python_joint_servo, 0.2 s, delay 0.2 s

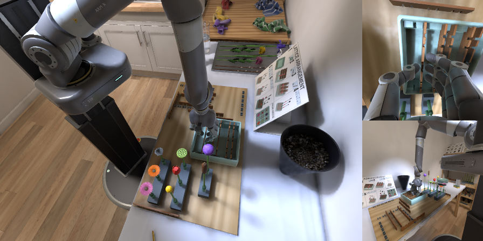R joints -34 57 -1 118 45 0 -35, 436 247 89, 8 5 -100, 91 40 10, 11, tips 0 -19 176, 30 16 178, 0 16 178, -30 17 178. Torso joints 927. Base. Camera 682 -148 835, -42 42 -80, 79 60 -10
arm.servo_j([-0.599, 0.990, -0.012, 2.055, 0.787, 0.001, -0.607])
arm.gripper.move(0.011)
arm.move_thumb(0.000, -0.019, 0.176)
arm.move_index(0.030, 0.016, 0.178)
arm.move_middle(0.000, 0.016, 0.178)
arm.move_ring(-0.030, 0.017, 0.178)
torso.move(0.927)
base.move(0.000, 0.000, 0.000)

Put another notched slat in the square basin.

arm.servo_j([-0.571, 0.896, 0.034, 2.136, 0.649, 0.015, -0.729])
arm.gripper.move(0.012)
